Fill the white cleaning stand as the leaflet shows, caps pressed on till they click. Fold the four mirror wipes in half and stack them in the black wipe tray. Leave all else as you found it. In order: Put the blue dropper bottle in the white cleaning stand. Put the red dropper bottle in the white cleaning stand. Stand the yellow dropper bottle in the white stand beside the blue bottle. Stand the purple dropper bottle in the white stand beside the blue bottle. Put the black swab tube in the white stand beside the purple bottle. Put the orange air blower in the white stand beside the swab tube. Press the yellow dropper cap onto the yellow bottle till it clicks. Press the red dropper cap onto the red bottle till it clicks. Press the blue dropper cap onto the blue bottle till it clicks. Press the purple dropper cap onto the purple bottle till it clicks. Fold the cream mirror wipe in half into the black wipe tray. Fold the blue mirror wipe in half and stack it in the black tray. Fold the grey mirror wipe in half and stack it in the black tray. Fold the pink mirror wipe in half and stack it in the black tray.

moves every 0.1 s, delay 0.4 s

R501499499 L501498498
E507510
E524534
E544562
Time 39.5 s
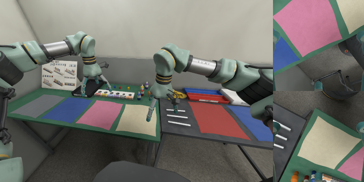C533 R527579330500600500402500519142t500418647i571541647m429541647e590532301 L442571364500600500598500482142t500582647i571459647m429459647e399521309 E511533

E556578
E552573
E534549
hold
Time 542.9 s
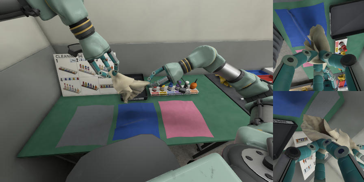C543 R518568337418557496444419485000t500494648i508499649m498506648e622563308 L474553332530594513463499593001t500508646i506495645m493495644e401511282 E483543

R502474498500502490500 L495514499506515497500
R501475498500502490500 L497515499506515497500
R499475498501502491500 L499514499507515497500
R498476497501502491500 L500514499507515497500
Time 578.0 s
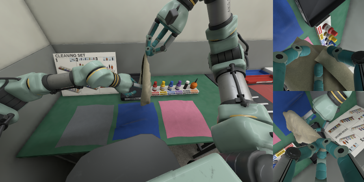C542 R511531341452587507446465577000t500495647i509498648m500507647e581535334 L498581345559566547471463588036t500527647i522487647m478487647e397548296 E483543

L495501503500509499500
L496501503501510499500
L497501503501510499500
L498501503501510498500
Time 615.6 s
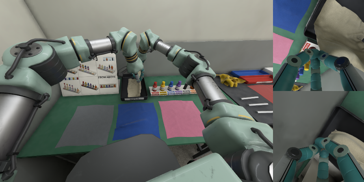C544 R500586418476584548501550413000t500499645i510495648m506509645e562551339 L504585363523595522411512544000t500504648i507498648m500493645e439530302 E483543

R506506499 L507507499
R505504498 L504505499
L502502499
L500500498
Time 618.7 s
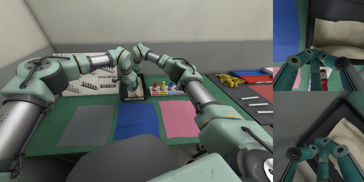C544 R491606418480587544528549417000t500499645i510495648m506509645e550559339 L493605363521597514434503575000t500504648i507498648m500492645e432541304 E483543

R492513498501496497500 L490513499500509501500
R491513498501496497500 L491513499500509502500
R492514498502495497500 L491514498500509502500
R493513498502496497500m522473472 L493512498500508502500
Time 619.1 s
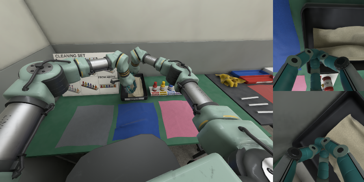C544 R488611417480587544535548420000t500499645i510495648m506509645e547561339 L489610364521597512442502582000t500504648i507498648m500492645e431544304 E483543

R495511498501496497500t500513490i473499480m510478482 L494510499500507501500
R496507498i474500481 L496508499500506501500
R497505497500498499500i473499480m510477483 L496506498
Rt500509493i470498478
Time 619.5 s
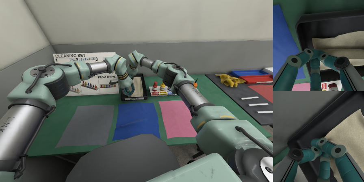C544 R485617417481588544541548422013t500509639i499485639m518506637e544564339 L486616364520598509452501588000t500504648i508498648m500492645e430547304 E483543

hold
Ri469498477
hold
hold
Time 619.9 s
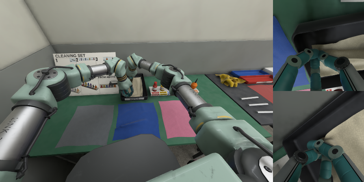C544 R483620417482588544544548424018t500514637i501485641m520507636e542565338 L485619364519598508458501591000t500504648i508498648m500492645e430549304 E483543

Ri469498476
hold
R501498498
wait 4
R499498498
R498498499 L498499498
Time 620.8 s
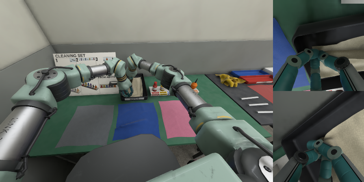C544 R484620417481588544544548424018t500513638i500484641m521507636e542565338 L485619364519598508458501591000t500504648i508498648m500492645e430549304 E483543

R497499500500499501500 L497499498500501501500
R497499501 L496499498
R496499501500499502500 L496499498500500502500
R495499501501500502500 L496499498500500502500
R496499501501500503500 L496499497500500502500
R496499500 L496499497
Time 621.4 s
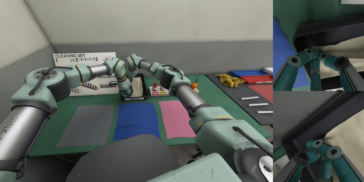C544 R483620418481588544544548424019t500514638i501484642m521506636e541565338 L484619364518598508458501591000t500504648i508498648m500492645e430549304 E483543

R498499500 L496499497500500501500
R498499500500499501500
hold
hold
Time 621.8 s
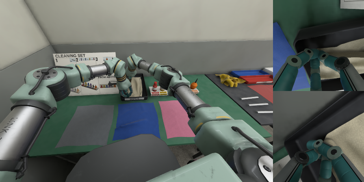C544 R481621419478587544543549424019t500514638i501484642m521507636e540566338 L483619363516598508458500591000t500504648i508498648m500492645e430548304 E483543

hold
R500497498i471497477m508479485 L500499498t500470479i465517469m524521475
Rt500498500i479502485m500484492 L499499499t500480486i474512479m516516484
Rt500481506i499513499m482495505 Lt500500495i493501492m498506496
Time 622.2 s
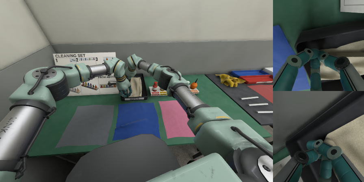C544 R481621419477587544543550425018t500514638i501484641m521506636e539566338 L482619363516598508458500591000t500504648i508499648m501493645e430548304 E483543

R500497498t500469508i516523505m465505510 L499498499t500514498i508492498m484498501
Rt500467510i517525505m465507511 L499498500t500516499i510490499m481496503
R499497497t500471507i517529504m462508510 Lt500514500m483495503
R499497497t500487502i507515501m479503504 L499498499t500506501i510491503m492497502
Rt500496500i502505501m492499501 L499498498t500501500i509492503m498499500
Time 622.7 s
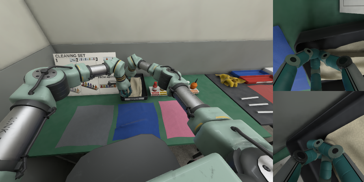C544 R481621419477587544543550425010t500505639i508485642m515508636e539566338 L482619364516599507458500591001t500509646i509498645m496494643e430548304 E483543

R499497497t500498501i498500501 L499498499t500499500i509492503m501500500
Rt500500499m502498500 L499498499i508492503
Rt500501500i499499500
Li506494502
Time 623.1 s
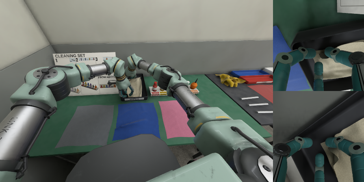C544 R480620419477587544543550425031t500478647i521513646m479512646e539566338 L482619364515599507458500591024t500522647i515492645m481489647e430548304 E483543

Ri500499500
hold
hold
Li503496501
Li503497501
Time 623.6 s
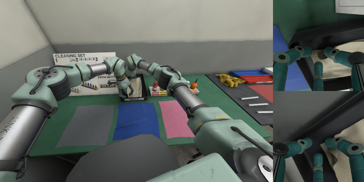C544 R480620419477587544543550425027t500478647i519511647m481511646e539566338 L482619365515599507458500591027t500521646i520488647m482490646e431548304 E483543

R500498497
Li502497501
hold
R500498497 Li502498501
hold
Li501498501
R500497497
R499495497500501500500 L498496498i501498501
R498491497 L498492498
R496487497500502501500 L497486499i501499501
R496483496499503502500 L497482499i499500500
R497480495499504502500 L496478499501501499500i498502499
R498477495498505502500 L496477498501502499500
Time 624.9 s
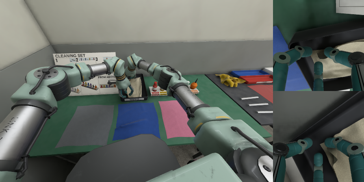C544 R480620419477587544543550424027t500478647i519511647m481511646e539565338 L481618365515599507458500591026t500521646i519489647m482490646e431547304 E483543

R500476495498507503500 L495477497501503500500
R501476494497507504500 L495477496501504500500
R503476493498508504500 L495478495501505500500
R504477492497508504500 L495478494501505500500
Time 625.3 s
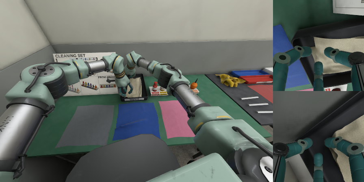C544 R479614418477587544539550422027t500478647i519511647m481511646e539562338 L481612365516598508459500591026t500521646i518489647m482490646e429543303 E483543

R505477491497508503500 L494478492501505501500
R506476490497507503500 L494478491501505501500
R507476488497507503500 L493479490501505500500
R509477488497507504500 L493480489500505500500
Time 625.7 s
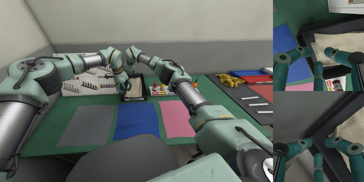C544 R480606417477587543529549418027t500478647i519511647m481511646e541558339 L479605364517598508463499593026t500521646i518489647m482490646e427538302 E483543

R509479488498507504500 L493482489500505500500
R509482490498506503500 L494485490500504500500
R507486492498504502500 L495489492501503500500
R505490494499503501500 L497492493
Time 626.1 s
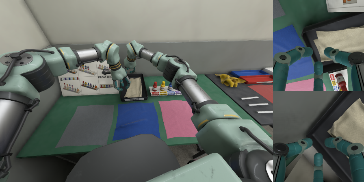C544 R482598414477588542520547414027t500478647i519511647m481510646e546553339 L477598361516598508469497595026t500521646i518489647m482490646e424533300 E483543

R502494495
L499497497
hold
hold
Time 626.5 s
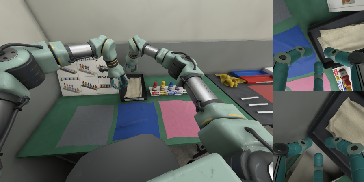C544 R485593411477588542512545412027t500478647i519511647m481510646e550551339 L475593359517598508474497596026t500521646i518489647m482490646e421530298 E483543

hold
hold
hold
R500499499
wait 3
R504495495499502501500t500496500i503502500m497502500 Lt500496500i496503499m503502500
R509491491498505502500t500488500i510506500m489506500 L499499499500501500500t500495500i495503499m504502500
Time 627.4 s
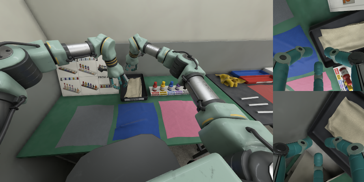C544 R485592411477588542511545411027t500478647i519511647m481510646e551550339 L475592358517598508474497596026t500521646i518489647m482490646e421530298 E483543

R516485486496509503500t500482500i515509500m485509500 L500499499i495503500m504502500
R520482481495512503500 L501499499501501500500t500495500i496502500m504502500
R525480477494514504500 L501500499t500495500i496502500m504502500
R527480474493516505500 L501500499501501499500t500495500i496503500m504503500
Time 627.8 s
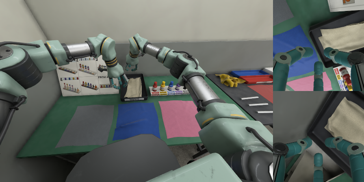C544 R487591410477588541509544411035t500474647i522513647m478512646e553550339 L475592358517598508474497597020t500518646i515491646m484491647e421530298 E483543

R527481472493516505500 L502501500501501499500t500495500i496503500m504503500
R526482471493517505500e526496495 L503501500501502499500t500495500i496503500m504503500
R525486470493517505500 L504502500t500495500i495502500m505502500
R524489469492517505500 L504502501501501499500t500495500i495502500m505502500
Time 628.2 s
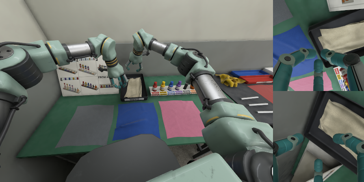C544 R495585403480590539492538408063t500460647i534520647m466519647e562547338 L475593358517598508475496597009t500512646i511494647m488493647e421530298 E483543

R522494468492517503500 L504502501502502499500t500498499i497501499m503502499
R521496467492517502500 L505502502t500495498i494504497m506504497
R520498466493518501500 L507503502502503499500i493504496
R521500466492518500500 L510505504502503499500
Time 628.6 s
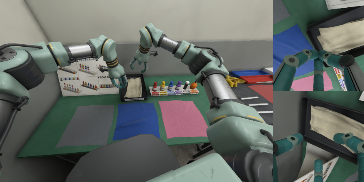C544 R504581393482592535470529409064t500460647i534520647m466520647e573545336 L477594359518598509477495597000t500507647i507495648m492495647e421531299 E483543

R520501465492518500500 L512507505502504499500t500495498
R520502464492518500500 L513509506502504499500
R519503463492518500500 L514510507502504499500
R518503462492518500500 L515511507503503499500
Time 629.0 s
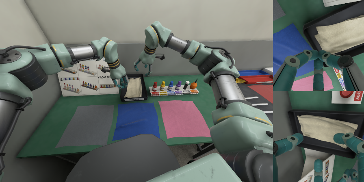C544 R512580382487594531450520416064t500460647i534520647m466520647e581544334 L479595361519598511480493598000t500507647i506496647m493496647e423533300 E483543

R517504462492518500500 L515511507503503499500
R516504462493518499500 L515512506502503499500
R513505462492518499500 L514512505502504499500i494504497
R511505462492518499500 L513513504502503499500
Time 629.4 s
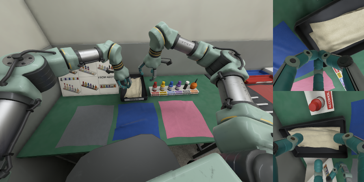C544 R520582369493597524432513427064t500460647i534520647m466520647e587544331 L484599364521597512484491598000t500506647i506496647m493496647e427536302 E483543

R509507463493517499500 L512513503502503500500
R508508463494517498500 L510512502502502500500
R506510464496516497500 L510513501
R505513464496516497500 L508514501
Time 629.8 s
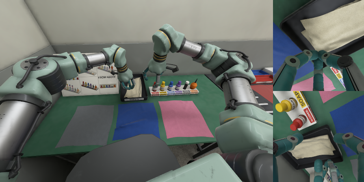C544 R527583357498599516418507444064t500460647i534520647m466520647e593545330 L491603368522597513489489599000t500507647i506496648m493496647e433540305 E483543

R504517464497515496500 L508514501t500496498i494503497
R505520464497516496500e499510501 L507514501
R504523464497515496500 L507515500
R504525465497515496500 L506515500
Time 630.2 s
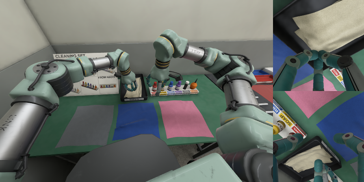C544 R530587344503599511408507461064t500460647i534520647m466520647e594547330 L495608369523596514491488599000t500507647i506496648m493496647e436543306 E483543

R502524468497514496500 L505515499i495503497
R502521473497512497500 L504513499
R501516479498509498500e497509501 L502509499
R500511485498506498500e499503501 L502506499
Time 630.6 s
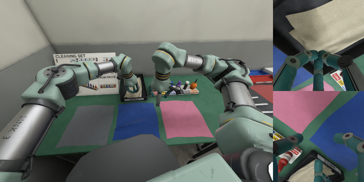C544 R532596332509599506403511479064t500460647i534520647m466520647e594552330 L498614370522596514491488599000t500507647i506496648m493496647e440547307 E483543

R500505491 L501503498
hold
R499499498500501500500
Lt500497498
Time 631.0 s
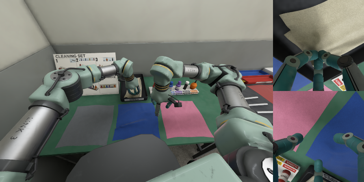C544 R533602324513599502401513491064t500460647i534520647m466520647e593556331 L499618370523596514491488599000t500507647i506496648m493496647e441550307 E483543

hold
hold
Lt500496498
L499500498
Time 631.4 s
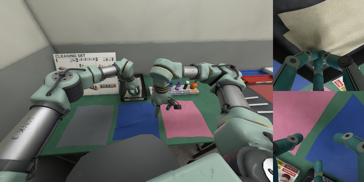C544 R533603323514599501401514493064t500460647i534520647m466520647e592556331 L499619370523596514491488599000t500507647i506496648m493496647e441550308 E483543

L499501498i495502497
L499503498
L499503499
L499503499
L500503498i495503497
L500503498t500487493i483509489m517509489
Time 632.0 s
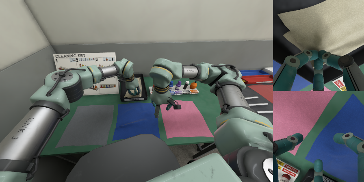C544 R533603323514599501401514493064t500460647i534520647m466520647e592556331 L499619370523596514491488599000t500507647i506496647m493496647e441551308 E483543

L500502498t500478485i473516477m527516477
Lt500474481i468519471m532518471
L499500498
hold
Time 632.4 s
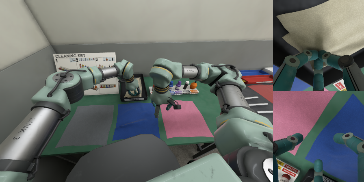C544 R533603323514599501401514493064t500460647i534520647m466520647e592556331 L499621370523596514491488599000t500507647i506496647m493496647e441552308 E483543

L499499498t500475483
hold
hold
L500498498
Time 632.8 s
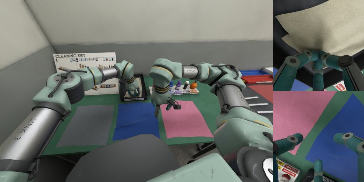C544 R533603323514599501401514493064t500460647i534520647m466520647e592556331 L499622370523596514491488599000t500505646i505496646m495496646e441552308 E483543

L501498498
L502498498
L503499498
L504499498
L505499497
L505499497
L505498498
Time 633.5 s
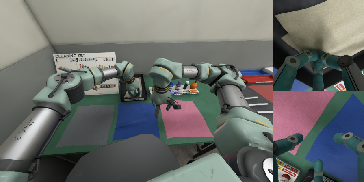C544 R533603323514599501401514493064t500460647i534520647m466520647e592556331 L500622370523596514491488599000t500505646i505496646m495496646e442552308 E483543

L504498498
L504499498
L504499497
L504499498
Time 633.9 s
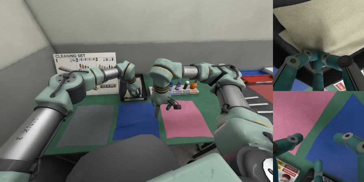C544 R533603323514599501401514493064t500460647i534520647m466520647e592556331 L502622370523596514491488599000t500505646i505496646m495496646e444552308 E483543

L503498498
hold
hold
hold
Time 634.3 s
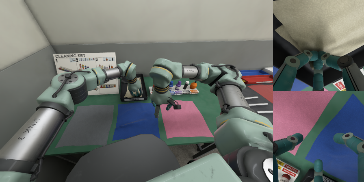C544 R533603323514599501401514493064t500460647i534520647m466520647e592556331 L503622369523596514491488599000t500505646i505496646m495496646e445553308 E483543

hold
L500499498
hold
L500500498
L499500498
hold
L499500498
hold
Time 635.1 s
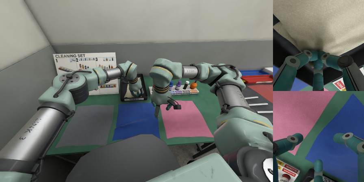C544 R533603323514599501401514493064t500460647i534520647m466520647e592556331 L504622369523596514491488599000t500505646i505496646m495496646e446553308 E483543

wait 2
L500499498
L501499498
L502499498
L504499498
L505499498
L506499498
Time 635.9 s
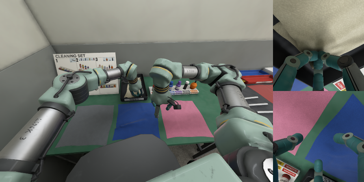C544 R532603323514599501401514493064t500460647i534520647m466520647e592556331 L504622369523596514491488599000t500505646i505496646m495496646e446553308 E483543

L505499498
L506499498
L505499498
L506499498
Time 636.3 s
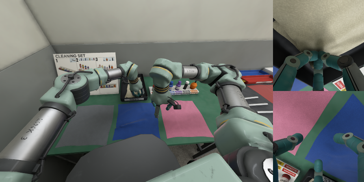C544 R533603323514599501401514493064t500460647i534520647m466520647e592556331 L506622369522596514491488599000t500505646i505496646m495496646e447553308 E483543

L505499498
L504499498
L503499498
L502499498
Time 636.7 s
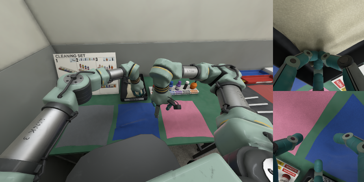C544 R533603323514599501401514493064t500460647i534520647m466520647e592556331 L508622369522596514491488599000t500505646i505496646m495496646e449553308 E483543

hold
hold
hold
L499497498
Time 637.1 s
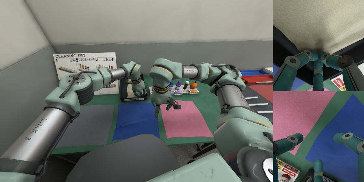C544 R532603323514599501401514493064t500460647i534520647m466520647e592556331 L509622369522596514491488599000t500505646i505496646m495496646e450553308 E483543

L499494498
L498490498
L498486498
L498484498
L498482499
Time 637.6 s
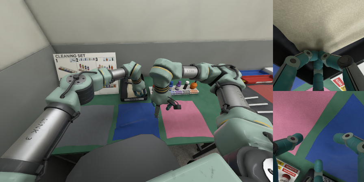C544 R533603323514599501401514493064t500460647i534520647m466520647e592556331 L510622369522596514491488599000t500505646i505496646m495496646e450553308 E483543

L498483499m530518472
L498485499t500481487i475515479m525514479
L498489498t500487492i482510487m517510487
L498491498t500494496i490506494m509505494
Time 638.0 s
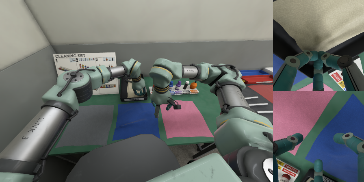C544 R532603323514599501401514493064t500460647i534520647m466520647e592556331 L509617369523596514491488599000t500505646i505496646m495496646e450550308 E483543

Lt500499499i497502498m503501498
Li497501498
Lt500498498m503502498
hold
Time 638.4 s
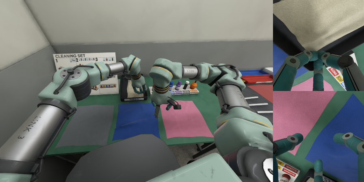C544 R532603323514599501401514493064t500460647i534520647m466520647e592556331 L509613369523596514491488599000t500506646i505496647m494496646e449547308 E483543

hold
L496493497500501500500
L492486495500502501500t500505501i503498500m497498500
L487477492500503502500t500519501i516490501m485491501
L484473488500504504500t500523500i523486500m477486500
L481472485500505504500t500522499i521488500
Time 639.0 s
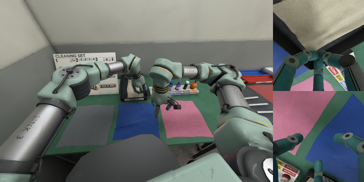C544 R532603323514599501401514493064t500460647i534520647m466520647e592556331 L509613369523596514491488599000t500507646i506495647m493496647e449547308 E483543

L478474481499506505500t500513500
L476479477498508506500t500506500m495497500
L475485473498509508500t500501500i502500500
L475489469498509508500i500501500
